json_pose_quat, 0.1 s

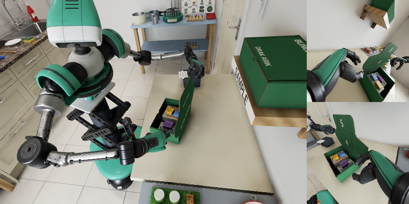R 522 -186 155, -32 59 -74, 85 53 5, 29, tips 15 25 124, 24 69 125, 6 70 125, -10 41 66, -21 39 60. L 572 251 172, -11 -93 -35, -98 16 -14, 29, tips 15 -24 124, 24 -69 125, 7 -69 125, -10 -40 66, -22 -39 59. Base. Camera 757 -576 784, -36 63 -69, 91 40 -11
{"right": {"position": [0.522, -0.186, 0.155], "rotation": [0.303, -0.444, -0.820, -0.197], "gripper": 0.029, "thumb": [0.015, 0.025, 0.124], "index": [0.024, 0.069, 0.125], "middle": [0.006, 0.070, 0.125], "ring": [-0.010, 0.041, 0.066], "little": [-0.021, 0.039, 0.060]}, "left": {"position": [0.572, 0.251, 0.172], "rotation": [0.397, 0.501, -0.650, 0.410], "gripper": 0.029, "thumb": [0.015, -0.024, 0.124], "index": [0.024, -0.069, 0.125], "middle": [0.007, -0.069, 0.125], "ring": [-0.010, -0.040, 0.066], "little": [-0.022, -0.039, 0.059]}, "base": [0.000, 0.000, 0.000]}

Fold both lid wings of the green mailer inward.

{"right": {"position": [0.542, -0.209, 0.161], "rotation": [0.372, -0.486, -0.738, -0.285], "gripper": 0.028, "index": [0.024, 0.068, 0.125], "middle": [0.006, 0.069, 0.125], "ring": [-0.011, 0.041, 0.066], "little": [-0.021, 0.039, 0.059]}, "left": {"position": [0.585, 0.252, 0.177], "rotation": [0.457, 0.518, -0.547, 0.473], "gripper": 0.024, "thumb": [0.015, -0.027, 0.124], "index": [0.024, -0.067, 0.125], "middle": [0.007, -0.067, 0.125], "ring": [-0.010, -0.040, 0.065], "little": [-0.021, -0.039, 0.059]}}
